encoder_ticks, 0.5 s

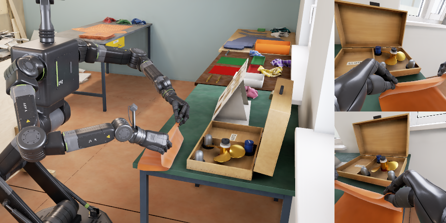R joints 45 44 -49 95 61 -35 49, 574 -131 892, 11 70 -71, 99 -3 12, 0, tips 16 42 125, 24 52 126, 7 49 126, -10 42 56, -22 41 51. L joints 76 46 -91 94 56 -19 78, 579 85 912, 7 -70 -71, -99 2 -12, 0, tips 13 -43 125, 26 -49 125, 4 -53 126, -10 -43 56, -22 -42 51. Torso joints 285. Base. Camera 917 -1432 1556, -23 90 -36, 97 26 2
2555,2553,1493,3126,2743,1654,2611,0,16,42,125,24,52,126,7,49,126,-10,42,56,-22,41,51,2912,2574,1015,3118,2683,1831,2932,0,13,-43,125,26,-49,125,4,-53,126,-10,-43,56,-22,-42,51,285,0,0,2048

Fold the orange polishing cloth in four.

2478,2571,1516,3179,2638,1722,2641,0,17,64,116,20,39,121,5,39,120,-11,43,56,-21,41,52,2767,2601,1141,3188,2453,1815,3020,0,17,-69,115,21,-38,121,5,-41,120,-11,-43,56,-21,-41,51,285,0,0,2048
